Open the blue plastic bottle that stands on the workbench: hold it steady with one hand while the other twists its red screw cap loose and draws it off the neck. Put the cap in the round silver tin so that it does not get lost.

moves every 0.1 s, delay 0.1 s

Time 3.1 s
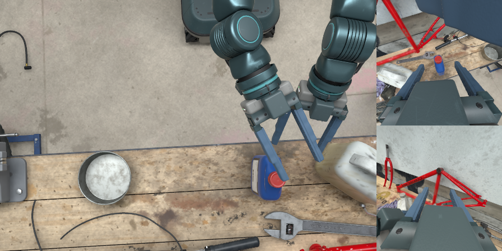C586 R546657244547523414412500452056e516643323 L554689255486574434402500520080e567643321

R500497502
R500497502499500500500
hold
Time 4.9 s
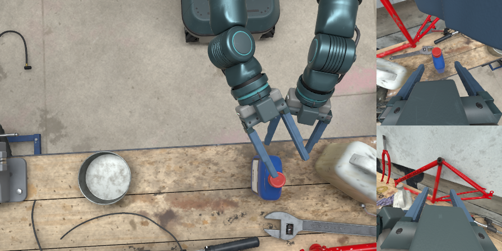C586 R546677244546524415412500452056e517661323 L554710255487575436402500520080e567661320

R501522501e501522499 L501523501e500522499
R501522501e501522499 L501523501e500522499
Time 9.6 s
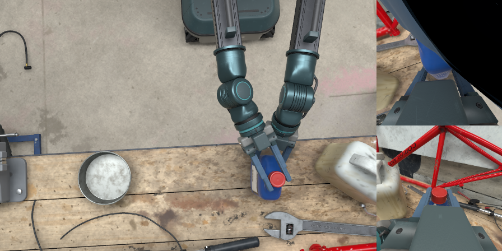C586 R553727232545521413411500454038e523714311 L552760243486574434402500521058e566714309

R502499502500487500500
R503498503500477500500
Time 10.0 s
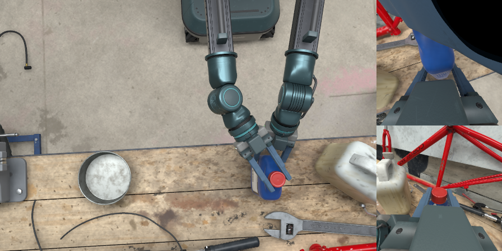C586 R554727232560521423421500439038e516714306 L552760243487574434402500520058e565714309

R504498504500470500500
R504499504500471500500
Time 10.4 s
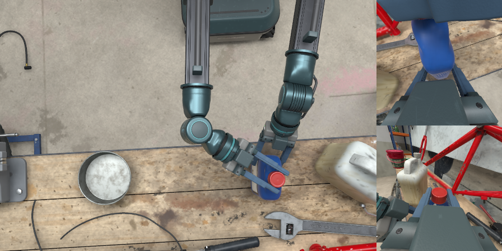C586 R555727234587521455454500411038e503714287 L552760243486574434402500521058e566714309

R502499503499476500500 L500498501499501501500
R502499502500483500500
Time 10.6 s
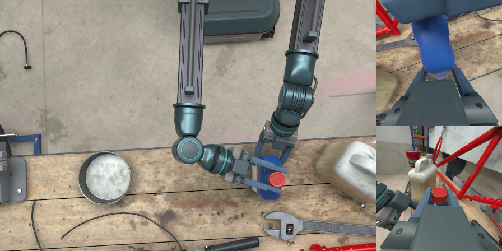C586 R555727234594521474474500403038e499714276 L552760243486574434402500521058e566714309

R501499501500491500500
hold
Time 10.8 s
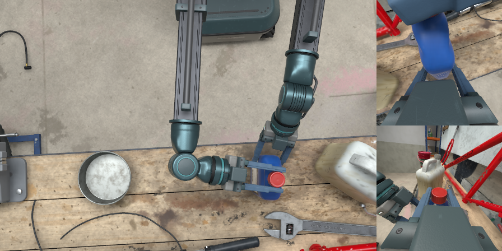C586 R555727235597521488487500401038e497714268 L552760243486574434402500521058e566714309

R501499500
hold
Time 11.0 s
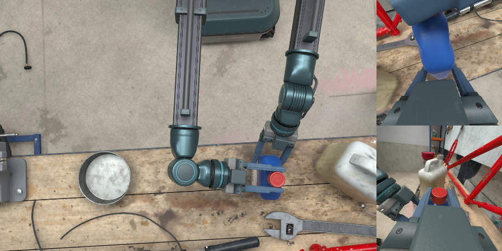C586 R555727235597521490490500400038e497714266 L552760243486574434402500521057e566714309

hold
R501499500499500500518
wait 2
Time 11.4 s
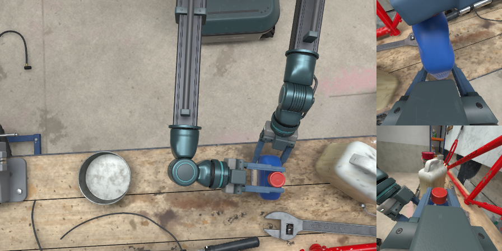C586 R555727235597521491490500400038e497714266 L552760243486574434402500521057e566714309

hold
hold
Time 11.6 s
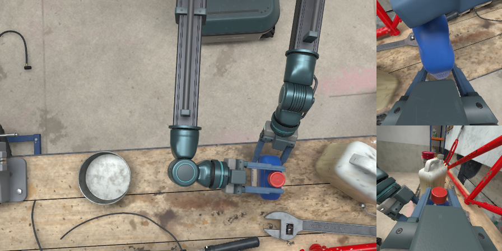C586 R555728235597521491491500400049e497714266 L552760243486574434402500521058e566714309

hold
R500498501500503500500
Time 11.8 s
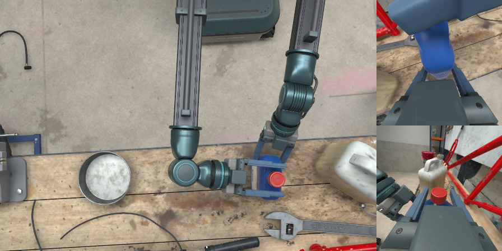C586 R556727235597521491490499400056e497714266 L552760243486574434402500521057e566714309

R500498500500508500500
R500498499500517500500
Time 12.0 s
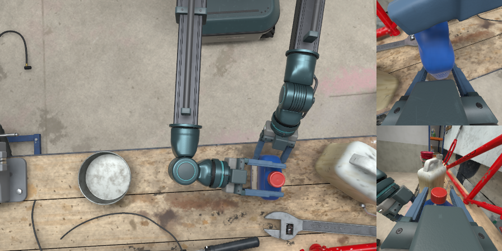C586 R556728235597521487487500401056e498714267 L552760243486574434402500521057e566714309

R499497498500527500500
R498497498500534500500
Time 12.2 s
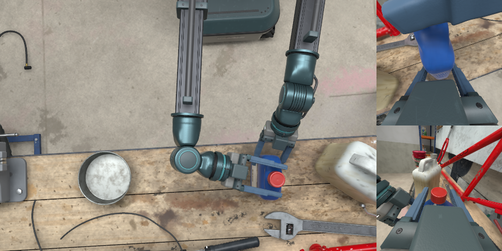C586 R555728234594521473473500404056e499714273 L552760243486574434402500521057e566714309

R498497497500536500500
R497498497500537500500
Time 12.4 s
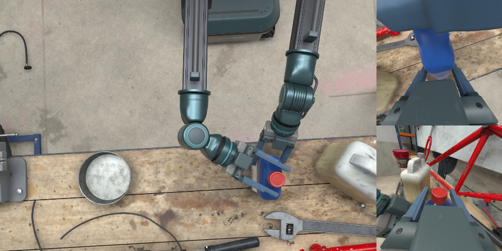C586 R555728233584521450449500414056e503714287 L552760243486574434402500521057e566714309

R496498497500537500500
R496497499499532500500
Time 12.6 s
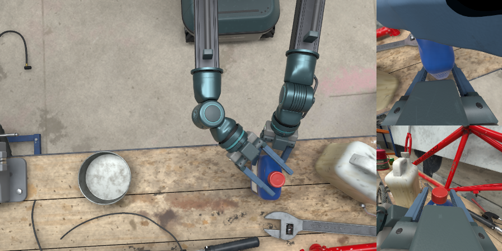C586 R554728233568521430428500430056e510714299 L552760243486574434402500521057e566714309

R497496500499522500500
R498497500499512499500
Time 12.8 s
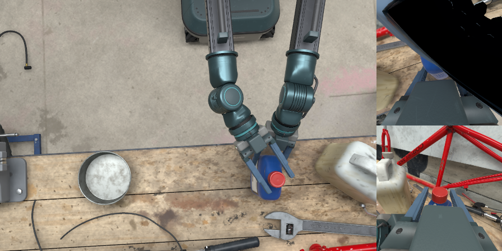C586 R554727232552521417415500447056e519714308 L552760243486574434402500521057e566714309

R499498500500505500500
hold
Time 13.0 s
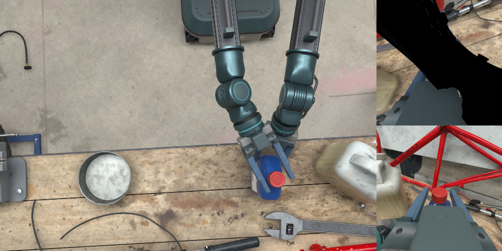C586 R553727232546520414412500453056e522714311 L552760243486573433402500521058e566714309

L499498501
R501498501500500500500
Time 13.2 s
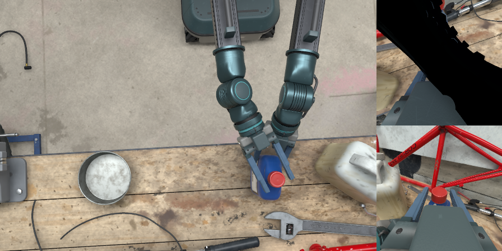C586 R553727232546521413412500453056e523714311 L552760243486573433402500521057e566714309

R501498502500500500460
R500498502500500500460
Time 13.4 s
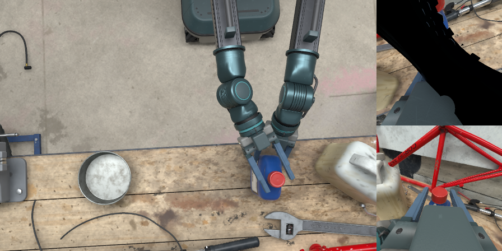C586 R553727232546521413412500453056e523714311 L552760243486573433402500521057e566714309

R500498501500500500460
R500498501500500500460
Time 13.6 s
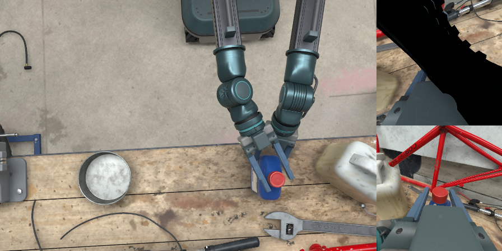C586 R553727232546521413412500453045e523714312 L552760243486573433402500521057e566714309

R501498501500500500461
hold
